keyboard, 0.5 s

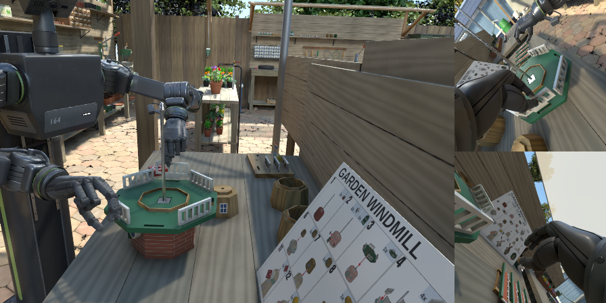R -205 295 493, 58 66 -48, 73 -68 -6, 23, tips 13 22 104, 20 57 106, 6 57 106, -8 34 56, -18 33 50. L -146 295 803, 1 100 -7, -3 7 100, 0, tips 13 -34 104, 14 -48 105, 5 -38 52, -9 -36 47, -18 -35 43. Base. Camera 462, 1 31 95, 100 -4 0

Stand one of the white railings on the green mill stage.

L> f9 l1
